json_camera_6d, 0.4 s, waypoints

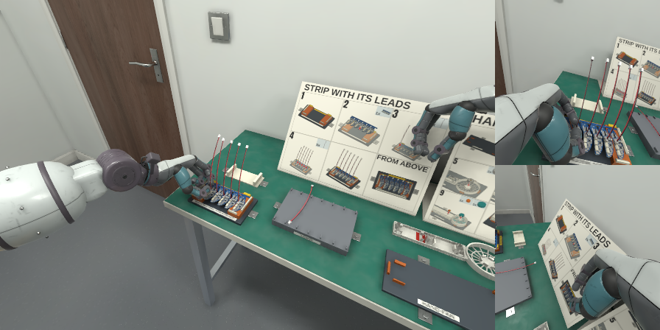R 438 -34 581, -22 88 41, -22 -46 86, 15, tips 21 40 153, 30 75 154, 6 75 154. L -108 70 705, 70 63 34, -16 60 -78, 0, tips 24 -43 133, 27 -73 135, 9 -54 93. Base. Camera 526, 0 -79 -61
{"right": {"position": [0.438, -0.034, 0.581], "rotation": [-0.952, -0.098, -0.291, -0.216, -0.457, 0.863], "gripper": 0.015, "thumb": [0.021, 0.040, 0.153], "index": [0.030, 0.075, 0.154], "middle": [0.006, 0.075, 0.154]}, "left": {"position": [-0.108, 0.070, 0.705], "rotation": [0.694, -0.492, -0.526, -0.163, 0.603, -0.780], "gripper": 0.000, "thumb": [0.024, -0.043, 0.133], "index": [0.027, -0.073, 0.135], "middle": [0.009, -0.054, 0.093]}, "base": [0.000, 0.000, 0.000]}

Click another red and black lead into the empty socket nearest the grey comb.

{"right": {"position": [0.438, -0.034, 0.581], "rotation": [-0.952, -0.098, -0.291, -0.217, -0.457, 0.863], "gripper": 0.014, "thumb": [0.022, 0.040, 0.153], "index": [0.030, 0.076, 0.155], "middle": [0.006, 0.075, 0.155]}, "left": {"position": [-0.109, 0.072, 0.707], "rotation": [0.693, -0.493, -0.526, -0.163, 0.603, -0.780], "gripper": 0.000, "thumb": [0.024, -0.049, 0.133], "index": [0.028, -0.066, 0.135], "middle": [0.009, -0.054, 0.093]}, "base": [0.000, 0.000, 0.000]}
